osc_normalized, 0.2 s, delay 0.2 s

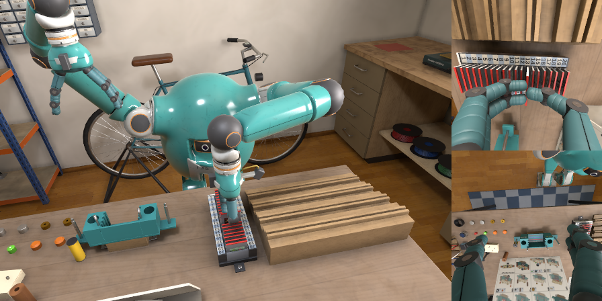R 311 -310 324, 0 0 -100, 0 100 0, 126, tips 0 -75 146, 12 74 147, -12 74 147. L 517 -2 79, 0 -1 -100, 100 -1 0, 0, tips 0 8 129, 12 -7 130, -12 -7 130. Base. Camera 1010 -64 598, -83 11 -55, 17 98 -6

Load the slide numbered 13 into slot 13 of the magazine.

[0.000, 0.000, 0.000, 0.000, 0.000, 0.000, -1.00, 0.000, 0.000, 0.000, 0.000, 0.000, 0.000, 0.000, 0.000, 0.000, 0.000, 0.001, -0.042, 0.000, 0.000, 0.000, 1.00, 0.000, 0.000, 0.000, 0.000, 0.006, -0.002, 0.000, 0.000, 0.000, 0.000, 0.000, 0.000]
